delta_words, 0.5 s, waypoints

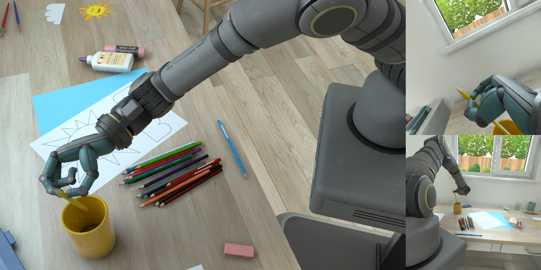R -206 550 359, -9 32 -94, -100 0 9, 0, tips 15 31 90, 16 46 91, 6 38 53. Camera 759, 0 75 66, 100 0 0

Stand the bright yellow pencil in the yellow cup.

R right 1 down 80 away 11 tipnear 1t501504499i500497498m500500500
